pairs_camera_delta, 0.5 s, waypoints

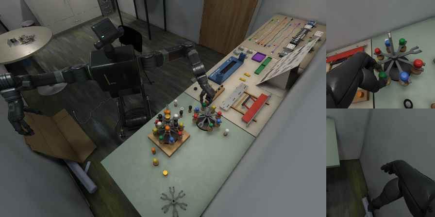R -636 72 787, 26 58 78, 5 80 -60, 96, tips 15 -12 123, 21 106 124, 4 106 125, -13 107 122, -28 104 102. L 269 -31 1016, -12 78 62, -83 -42 37, 9, tips 15 -30 124, 15 -63 125, 7 -45 63, -10 -43 56, -22 -42 50. Base. Camera 913, -6 -60 -80

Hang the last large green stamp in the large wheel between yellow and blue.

R: position x=+0 y=+0 z=+0 rotation rx=+0.1 ry=+0.0 rz=+0.0 thumb thumb_x=+0 thumb_y=+0 thumb_z=+0 | L: position x=+1 y=+7 z=+0 rotation rx=-0.1 ry=+0.0 rz=-0.1 grip=-9 thumb thumb_x=+1 thumb_y=-12 thumb_z=-3 index index_x=+1 index_y=+11 index_z=-3 middle middle_x=+0 middle_y=+0 middle_z=+0 ring ring_x=+0 ring_y=+1 ring_z=+0 little little_x=+1 little_y=+0 little_z=+0 | base forward=+0 left=+0 turn_left=+0.0
